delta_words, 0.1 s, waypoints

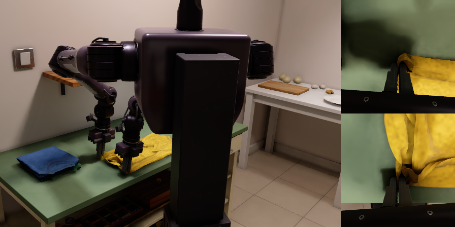R -156 689 1261, -16 99 1, 67 10 73, 3. L -285 688 1385, -11 99 1, 68 7 73, 3. Base. Camera 1492, 1 33 94, 100 -4 0

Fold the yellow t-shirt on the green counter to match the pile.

R left 4 near 4 tipaway 1 open 7 L left 4 down 2 near 4 tipaway 1 open 7 B500500500
